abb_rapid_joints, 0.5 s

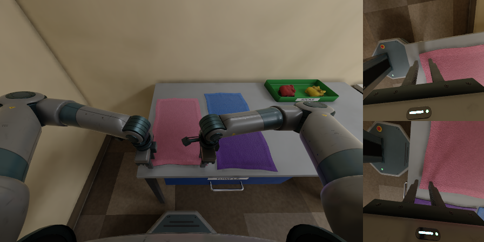R joints 71 31 -93 133 -111 92 11, 401 -98 831, 2 0 -100, 100 1 2, 36. L joints 79 37 -103 137 69 -84 12, 395 141 831, 2 0 -100, 100 0 2, 35. Torso joints 702. Base. Head 0 49. Camera 134 0 1424, 66 0 -75, 0 -100 0
T_ROB_R: MoveAbsJ [71.4,31.4,-93.0,133.2,-111.4,91.8,11.5], vmax, fine, tool0;
T_ROB_R: g_MoveTo 35.6;
T_ROB_L: MoveAbsJ [78.9,37.3,-102.5,136.6,68.6,-83.8,11.8], vmax, fine, tool0;
T_ROB_L: g_MoveTo 34.9;
Set_torso [701.7];
Set_base [0.0,0.0,0.0];
Set_head [-0.1,48.7];

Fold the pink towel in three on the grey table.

T_ROB_R: MoveAbsJ [69.8,31.4,-94.0,132.1,-113.7,90.9,10.6], vmax, fine, tool0;
T_ROB_L: MoveAbsJ [77.2,37.3,-103.5,135.4,66.3,-83.1,11.3], vmax, fine, tool0;
